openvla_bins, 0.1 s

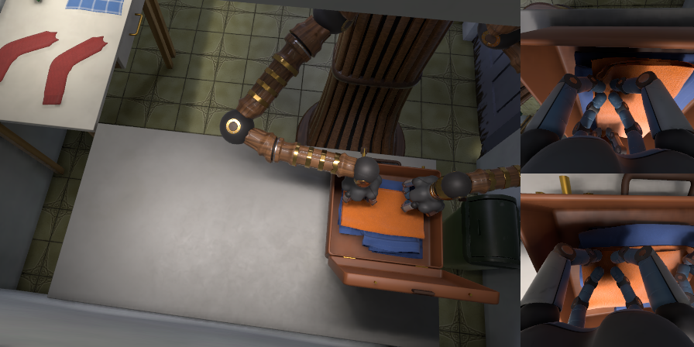R 364 63 1465, 17 26 95, 60 74 -31, 29, tips 0 -27 176, 22 0 175, 0 22 175, -23 0 175. L 549 96 1452, -10 22 97, 60 79 -11, 16, tips 0 21 174, 17 0 172, 0 -15 172, -16 0 172. Base. Camera 1477, -2 -34 -94

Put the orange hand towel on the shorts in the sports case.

128 128 128 128 128 128 62 128 128 128 128 128 128 128 128 128 128 128 128 128 128 128 128 128 128 34 128 129 129 130 128 129 128 126 129 126 128 129 128 128 128
